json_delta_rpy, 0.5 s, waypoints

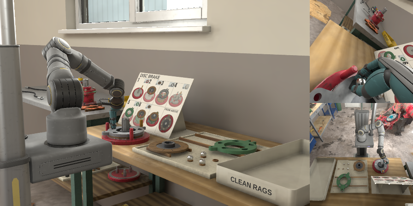R 450 314 54, 0 0 -100, 52 86 0, 12, tips 13 26 105, 20 50 105, 6 52 105. Base. Camera -529 -1175 460, 63 76 -17, 77 -63 0

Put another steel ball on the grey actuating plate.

{"arm": {"position": {"x": 0.4, "y": 0.2, "z": -0.5}, "grip": 0.28, "thumb": {"thumb_x": 0.0, "thumb_y": -7.3, "thumb_z": -0.1}, "index": {"index_x": 0.0, "index_y": 7.2, "index_z": 0.0}, "middle": {"middle_x": 0.0, "middle_y": 7.1, "middle_z": 0.0}}, "base": {"forward": 0.1, "left": 0.0, "turn_left": 0.0}}
